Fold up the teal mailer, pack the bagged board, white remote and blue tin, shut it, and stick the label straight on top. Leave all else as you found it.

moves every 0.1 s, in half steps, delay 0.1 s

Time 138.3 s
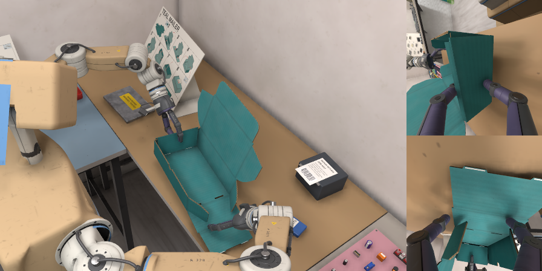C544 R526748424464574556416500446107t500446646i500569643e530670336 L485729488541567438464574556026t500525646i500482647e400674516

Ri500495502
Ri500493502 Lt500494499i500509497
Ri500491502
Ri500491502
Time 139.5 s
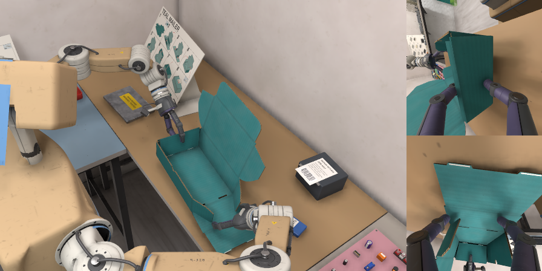C544 R526748424463574556416500445090t500445646i500552647e530670336 L487731488541563435466577554028t500526646i500481648e403675515

Ri500500499 L499518498t500492498i500511496
L498520499
Ri500501500 L498518499498500499500t500492498i500511496
Ri500502500 L498510499t500491498i500511496
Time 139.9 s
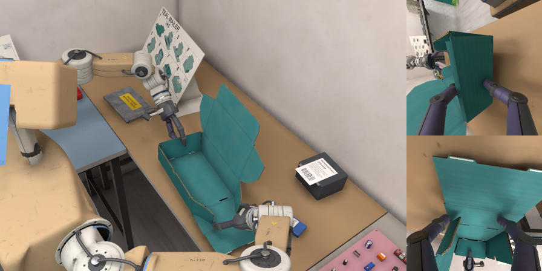C544 R526748424463574556416500445090t500445646i500552646e530670336 L488735488542562433468579552027t500526646i500482647e404678514

R498496499i500502500 L498504499
Lt500492498
hold
Ri500501500 L495496497t500494498i500509497
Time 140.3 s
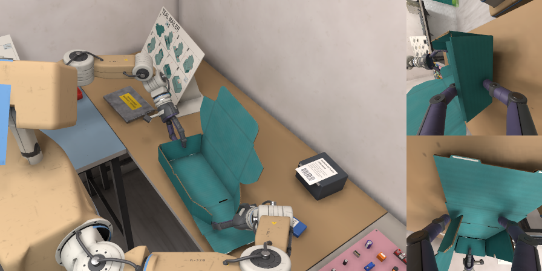C544 R526748424463574556416500446092t500445646i500553647e530670336 L488737488542561433468579552025t500525646i500483647e405679513

L495486497i500508498
L496470499t500495499i500507498
L499462496502500499500t500498500i500503499
L500466494502500501500t500500501i500501499
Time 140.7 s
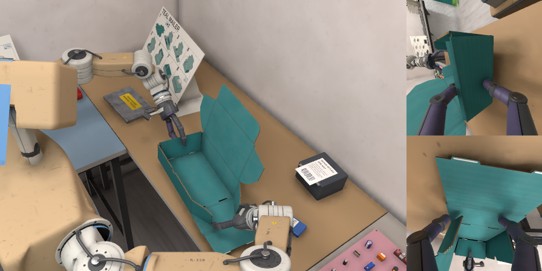C544 R526748424463574556416500446092t500445646i500554647e530670336 L487733488542562433468579552027t500525646i500481648e405678514

L511476474516498510500t500502500i500499499
L528488448534496521500t500503500i500499499
L539498430546496526500t500501499i500500499e577444443
L540506427546494526500e587446423
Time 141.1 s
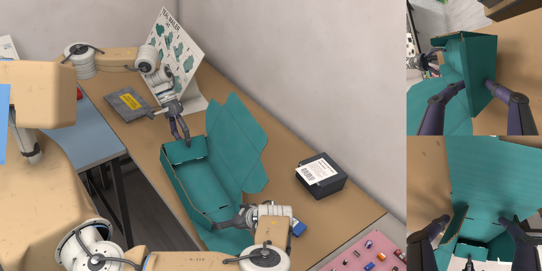C544 R526748424463574556416500446092t500445646i500554647e530670336 L493731480534579449458562566033t500529646i500479647e413668508

L534520439533496519500i500499500
L524538455517498509500t500499500i500498500
L516562470i500498500
L513582479t500511505
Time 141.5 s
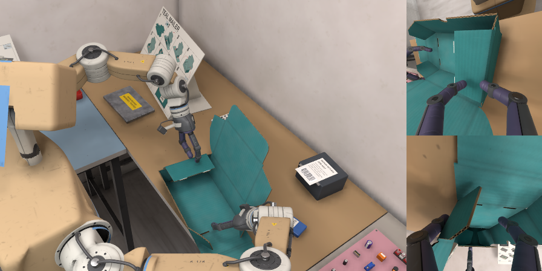C544 R526748423464574556416500446094t500444646i500554647e530670336 L498734471528589463451546574021t500516640i500478647e423664498

L511584480t500520509
R501500502500500500500t500504501 L500500500500500500500i500502500
Rt500505501 Lt500530513i500502500
R498498499 Lt500533511
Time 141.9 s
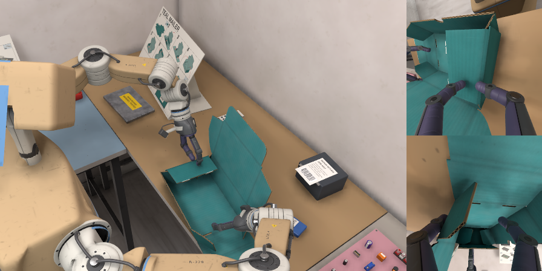C544 R527749423464574557415499447094t500444646i500554647e530671335 L499735470528589463451546574019t500512640i500476647e425666497

Rt500503500 Lt500534509
L497518503t500536508
Lt500538507
L495520504t500539506
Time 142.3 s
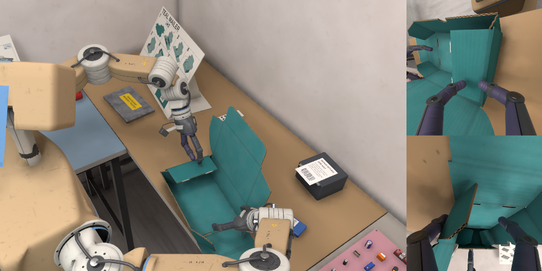C544 R526749423464574556415499447093t500445646i500554647e530671336 L499734470528589464452546575023t500517643i500477647e425665497

Rt500503500 L495520504t500539505
L495520504t500539504
Rt500503501 L495520504t500538503
L494520502t500537503
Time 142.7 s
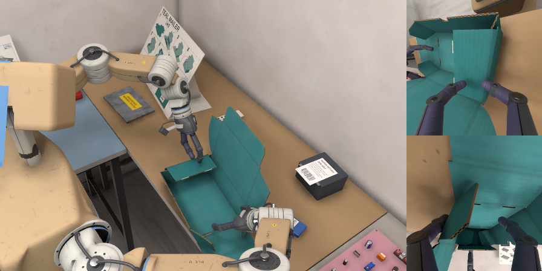C544 R526749423464574556415499447092t500445646i500554647e530671336 L499733470528589464452546575029t500523644i500477647e425664497

hold
L494522500
Lt500528503
Rt500502500 L493522498t500525503
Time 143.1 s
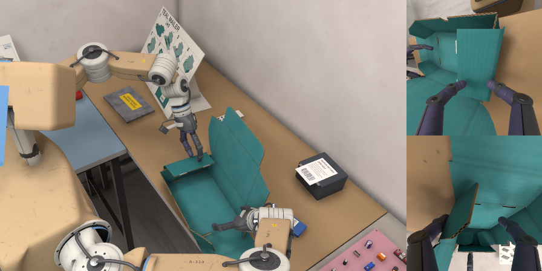C544 R527749423464574556415499447092t500446646i500554647e530671336 L499731471528589465451545575039t500533645i500477647e425663496

Lt500520503
Lt500515502
Lt500505502
Lt500495501i500501500
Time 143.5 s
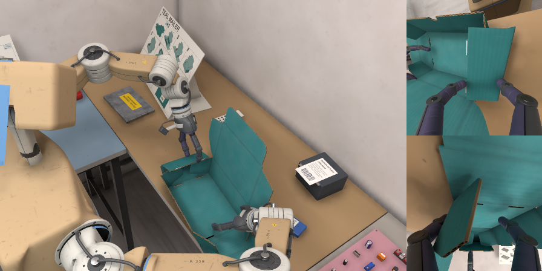C544 R527749423464574556415499447091t500447646i500554647e530671335 L499734471527590466451543576059t500553648i500477647e425663496

Lt500491499i500516495
Rt500500499 Lt500475496i500531486
Rt500499499 Lt500467494i500538479
hold
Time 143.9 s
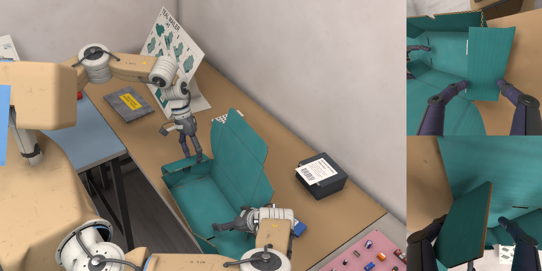C544 R527748423464574557415499447090t500447646i500554647e530671335 L499734470527589464451545575054t500551646i500481646e424664497

Rt500499500 Lt500467495i500538479
R498498501t500492500i500507500 L496500499t500466495i500538478
R503500497t500491500 L493492504
R508504491t500492500 L489482512496498499500t500467495i500538479
